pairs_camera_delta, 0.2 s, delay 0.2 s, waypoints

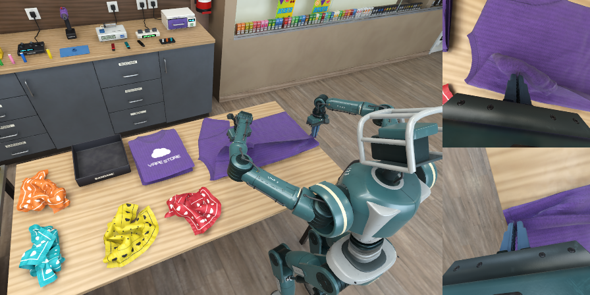R 539 -78 1547, 3 81 59, -91 27 -33, 6. L 72 -21 1374, -16 52 84, 90 -27 33, 3. Base. Camera 1102, 6 -69 -72

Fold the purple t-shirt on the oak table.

R: position x=-9 y=+3 z=+27 rotation rx=-1.3 ry=+0.2 rz=-0.4 grip=+1 | L: position x=-17 y=+6 z=+53 rotation rx=+0.4 ry=-0.2 rz=+0.2 grip=-3 | base forward=+0 left=+0 turn_left=+0.0
